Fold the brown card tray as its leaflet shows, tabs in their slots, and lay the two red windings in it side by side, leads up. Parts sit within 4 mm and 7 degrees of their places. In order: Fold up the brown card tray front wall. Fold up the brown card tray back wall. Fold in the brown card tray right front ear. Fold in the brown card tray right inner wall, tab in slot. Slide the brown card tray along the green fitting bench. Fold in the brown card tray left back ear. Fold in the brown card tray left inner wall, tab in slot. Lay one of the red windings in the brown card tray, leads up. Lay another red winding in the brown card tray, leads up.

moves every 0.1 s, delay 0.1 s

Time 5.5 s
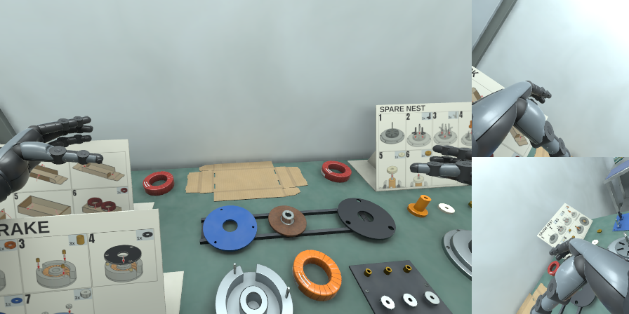C533 R589555327443528577582514556096t517487622i529606624m506607625r482607621e606592205 L430552338578520560557518420096t517513622i529394624m506393625r482393621e394610228 E485534

hold
E510509
E534529
E562553
E579567
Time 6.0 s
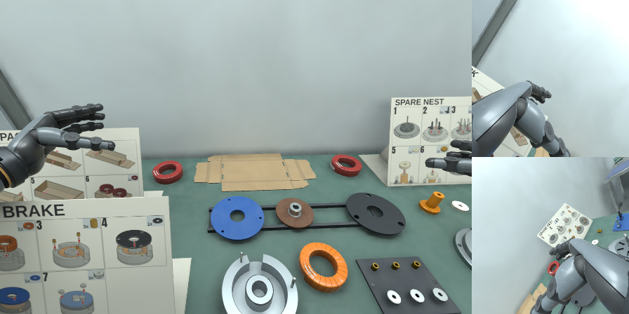C537 R596554320449528581586514549096t517487622i529606624m506607625r482607621e604591197 L439550343582520554551518416096t517513622i529394624m506393625r482393621e394608236 E489537

E573563
E548542
hold
hold
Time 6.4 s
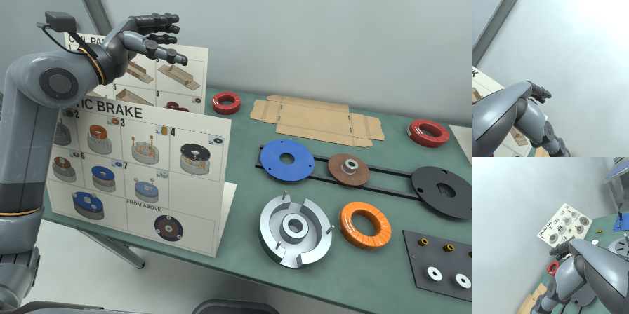C551 R619548292473528592596514523096t517487622i529606624m506607625r482607621e592585172 L474545359594520529525518405096t517513622i529394624m506393625r482393621e401603268 E505551

hold
hold
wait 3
R500497500 L500497500
R500492500e500492500 L500492500e500492500
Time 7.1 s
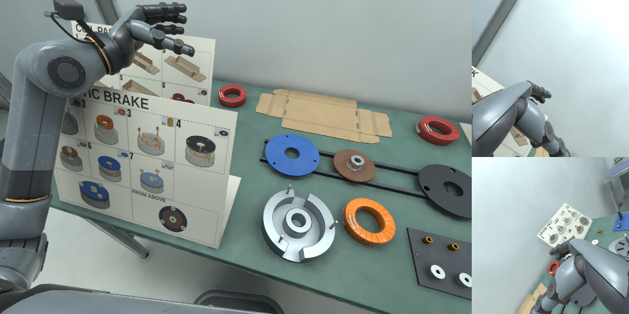C552 R620548290475528593597514522096t517487622i529606624m506607625r482607621e591585171 L476544359594520527523518405096t517513622i529394624m506393625r482393621e402602270 E506552

R500487500e499486500 L500487500e500486499
R500483500e498482500 L500483500e500482499
R500479499e501480500 L500479499e500480500
R500474500e504477501 L500474500e499477503
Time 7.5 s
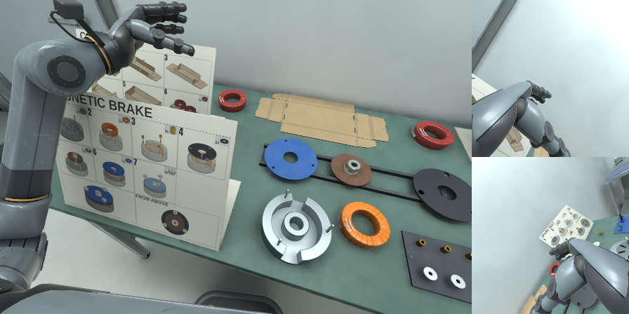C552 R620548291475528593597514522096t517487622i529606624m506607625r482607621e591586171 L476544359594520527523518405096t517513622i529394624m506393625r482393621e402603270 E506552

R500475500e504477501 L500475500e499477503
R500479500e501479500 L500478500e500479501
R500480500e500480500 L500480500e500480500
R500479500e500480500 L500479500e500480500
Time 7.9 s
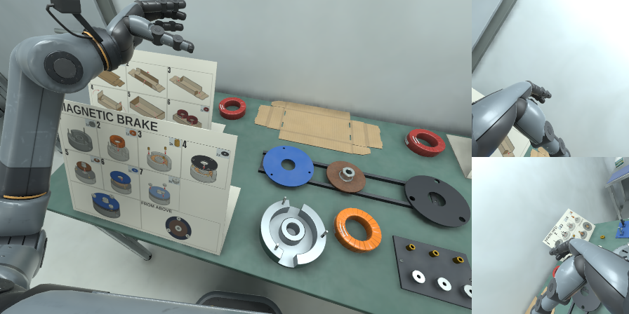C552 R620546290475528593597514522096t517487622i529606624m506607625r482607621e593585171 L476543359594521527523518405096t517513622i529394624m506393625r482393621e402603271 E506552

R500480500e499480500 L500480500e500480499
R500480500e499480500 L500480500e500480499
R500479500e500479500 L500479500e500479500
R500480500e500479500 L500479500e500479500
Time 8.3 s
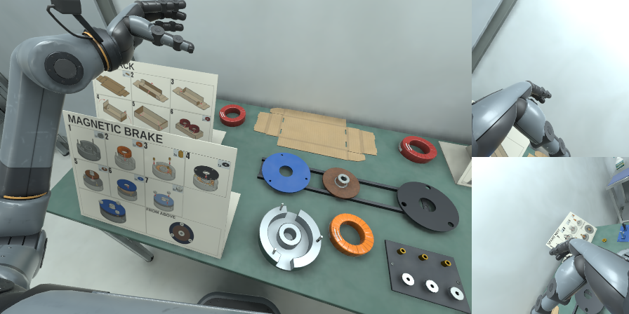C552 R620546290475528593597514522096t517487622i529606624m506607625r482607621e593585171 L476543359594520527523518405096t517513622i529394624m506393625r482393621e402603271 E506552

R500480500e500480500 L500479500e500480500
R499480500e499480500 L500480500e500480499
R500479500e499479500 L500480500e500480499
R500479500e500479500 L500480500e500480499
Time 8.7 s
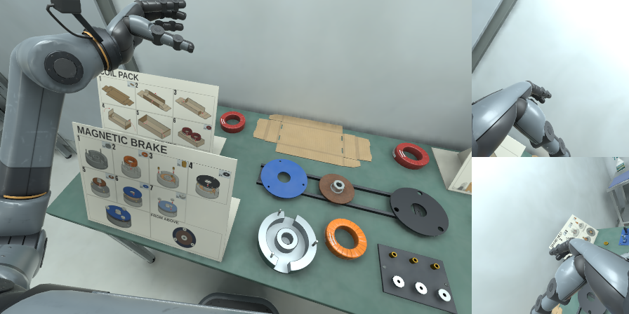C552 R620546291475528593597514522096t517487622i529606624m506607625r482607621e593586171 L476543359594520527523518405096t517513622i529394624m506393625r482393621e402603271 E506552

R500480500e500480500 L500479500e500480500
R500479500e500480500 L500479500e500479501
R500479500e500479500 L500479500e500480500
R500480500e499480500 L500480500e500480499
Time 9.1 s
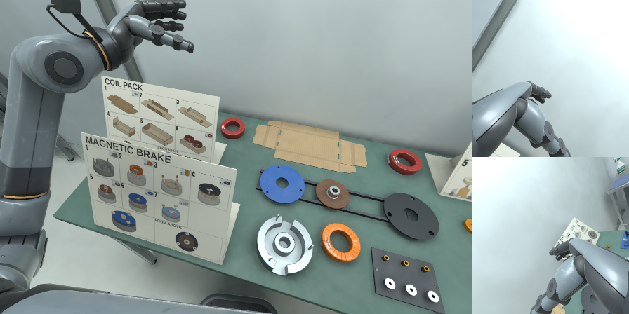C552 R620546291475528593597514522096t517487622i529606624m506607625r482607621e593585171 L476543359594520527523518405096t517513622i529394624m506393625r482393621e402603271 E506552

R500479500e499479500 L500479499e500479499
R500479500e500479500 L500479499e500479499
R500480500e499480499 L500480500e500480499
R500485500e496482499 L500485500e501482497
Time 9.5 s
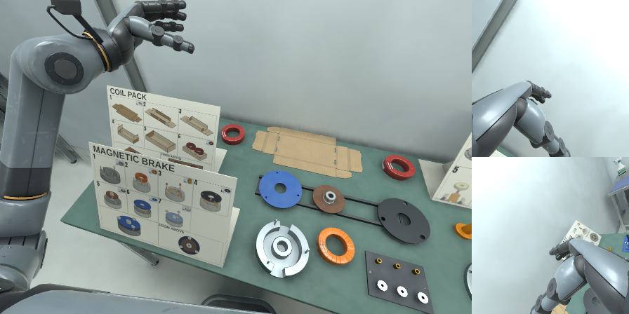C552 R620546291475528593597514522096t517487622i529606624m506607625r482607621e593586171 L476543359594520527523518405096t517513622i529394624m506393625r482393621e402603271 E506552

R500490500e495487499 L500490500e501487496
R500495500 L500495500
hold
R500499500
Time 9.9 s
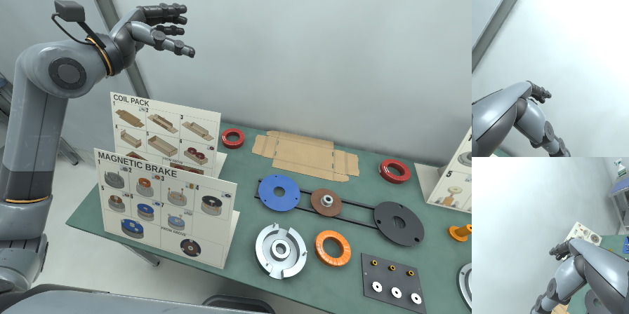C552 R620548291475528593597514522096t517487622i529606624m506607625r482607621e591585171 L476545359594520527523518405096t517513622i529394624m506393625r482393621e402603270 E506552

hold
hold
hold
Lt509495502i500496498m500499500
Lt540471501i502485493m500489498r500496499
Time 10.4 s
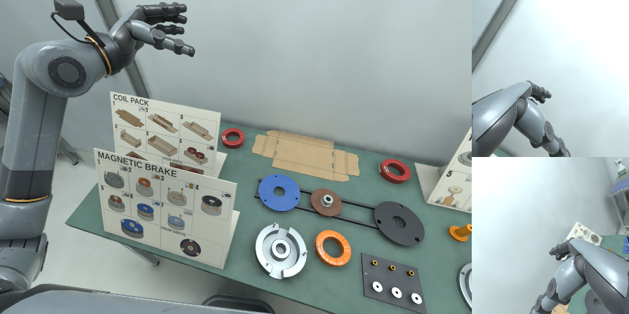C552 R620548291475528593597514522096t517487622i529606624m506607625r482607621e591585171 L476545359594520527524518405096t517513622i529394623m506393625r482393621e402602270 E506552

Lt559440486i503476486m500477494r499485494
Lt548417465i503470479m500464484r498477488
Lt506413453i503474477m500468480r497475484
Lt483441465i502486486m500483488
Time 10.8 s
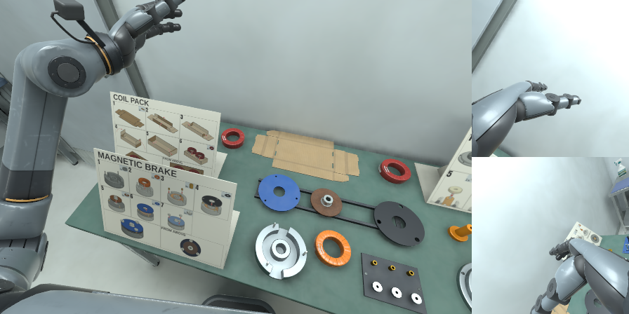C552 R620548291475528593597514522096t517487622i529606624m506607625r482607621e591585171 L476545359594520527523518405062t583443600i532367607m506362614r480374613e402602270 E506552

Lt484474485m500492493r499489491
Lt490494499i499505505m500500501
Lt495508508i497527521m500525515r501511508
Lt488522512i494558527m500578514r505554519
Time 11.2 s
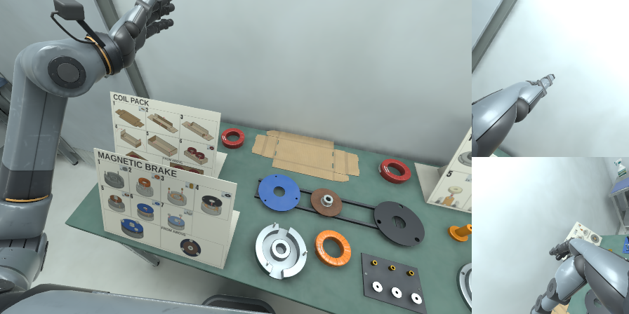C552 R620548291475528593597514522096t517487622i529606624m506607625r482607621e591585171 L476545359594520527524518405027t565402577i532364605m506351606r479360602e402602270 E506552

Lt477535510i492577516m500595481r508590494
Lt465542498i494563503m500572454r506581456
Lt469541488m500530459
Lt478534479r500510472
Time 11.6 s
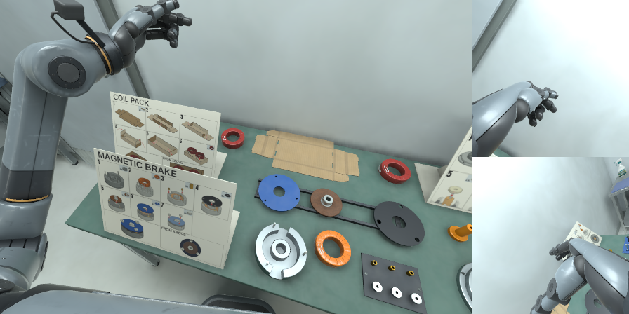C552 R620548291475528593597514522096t517487622i529606624m506607625r482607621e591585171 L476545359594520527523518405000t545426606i525437628m506453586r487457585e402602270 E506552

Lt484527475i499512496m500502494
Lt484526475i499511496r500500495
Rm500497500 Li499508496
Rm500480498r501487501 Lt491531497i500496501
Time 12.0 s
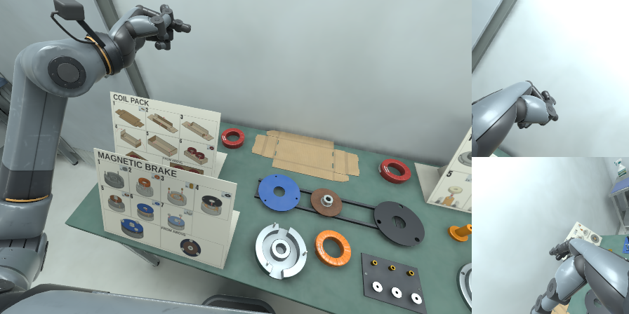C552 R620548291475528593597514522096t517487622i529606624m506607625r482607621e591585171 L476545359594520527524518405000t535432582i523465619m506456575r487460568e402602270 E506552

Rm500453484r503461495 Lt493521502i502482507
Ri500499500m500444461r505440469 Li502475512
Rm500461455r504450452 Lt493521504i502475511
Rm500485468r501476454 Lt494521504i502473512
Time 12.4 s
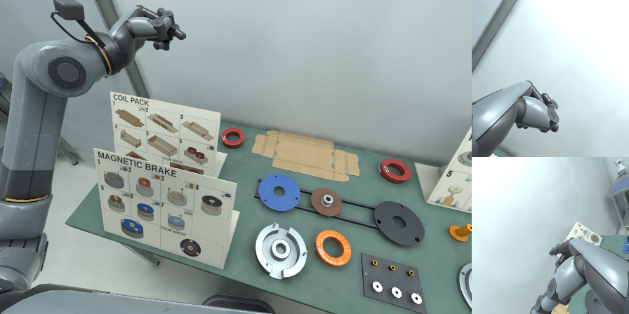C552 R620548291475528593597514522074t517487622i529605624m506551597r487553603e591585171 L476545359594520527524518405000t535436580i522477608m506456575r487460567e402602270 E506552

Lt494521505i502478511
Li502474514
Rr500500497 Lt494521507i502474515
L501499499500500499500t495521506i502473516
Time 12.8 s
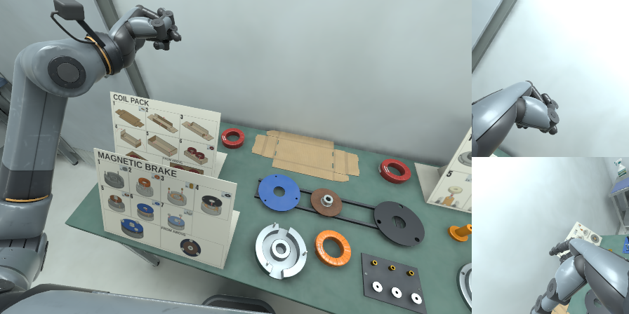C552 R620548291475528593597514522071t517487622i529605624m506544576r487541568e591585171 L476545359594520527523518405000t536436580i521483600m506456575r487460567e402602270 E506552

L504497497499502497500t494522507
L509493494497505492500t494521506i502471519e499498502
L515487490495508487500t494521507e498496503
L520482485493510483500e499496504
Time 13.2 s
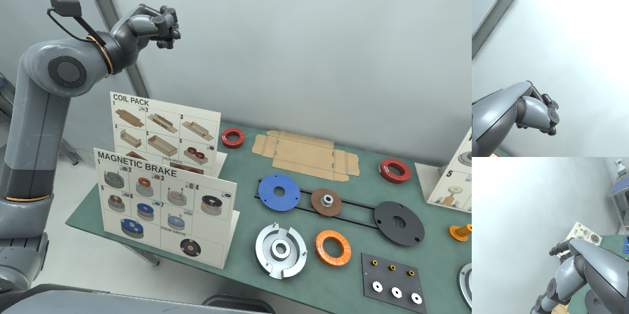C552 R620548291475528593597514522071t517487622i529605624m506544575r487541567e591585171 L479542357597513522520513403000t536437580i521484595m506456575r487460567e402602270 E506552

L523478481490513478500t494521508e499496506
L523475478485516474500t494520507i502470521e499495507
L522473478481518471500t494520508e499494507
L520471479477520468500t494520507e499494508
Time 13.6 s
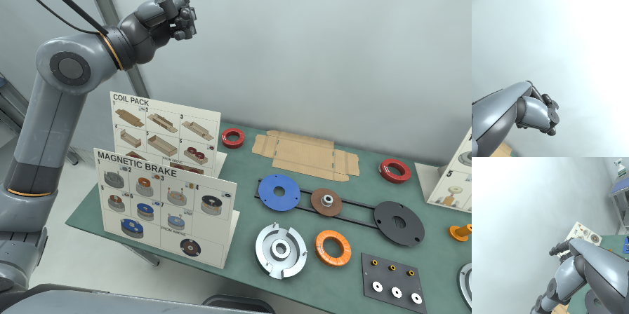C552 R620548291475528593597514522071t517487622i529605624m506544575r487541567e591585171 L489531348598481502500491400000t536437580i521485594m506456575r487460567e401600273 E506552

L516471482471522466500t494520508e499494509
L512473487465523465500t494520507e499493509
L509477494460524464500t494520508e500492509
L507483503455525464500t494520507e500492509
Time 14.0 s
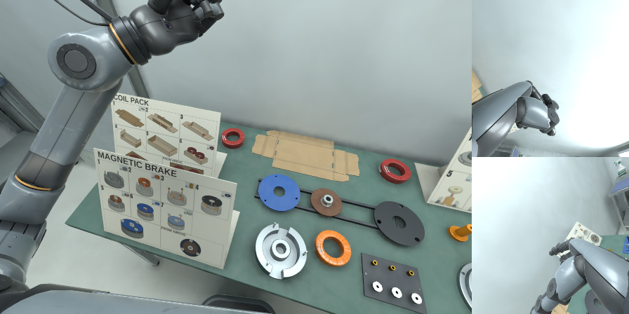C552 R620548291475528593597514522071t517487622i529605624m506544575r487541567e591585171 L494517341574433494455458421000t536437581i521485593m506456575r487460567e401597277 E506552

L506492513451524466500t493520508i502470522e499491509
L506503522446523467500t493520507e499491509
L508517529442522469500t493520508e498491508
L512530533439520470500
